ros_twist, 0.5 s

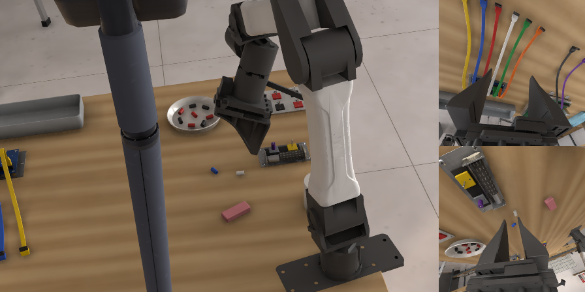R 333 -258 52, -11 39 -91, -94 26 23, 24. L 396 297 113, 1 4 -100, 4 100 4, 75. Camera -633 54 925, 74 -19 -65, -31 -95 -8

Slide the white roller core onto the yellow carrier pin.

right_twist: {linear: {x: -0.027, y: 0.037, z: -0.030}, angular: {x: 0.78, y: -0.59, z: -0.02}}
right_gripper: {position: 0.024}
left_twist: {linear: {x: 0.000, y: 0.000, z: 0.000}, angular: {x: 0.00, y: 0.00, z: 0.00}}
left_gripper: {position: 0.075}
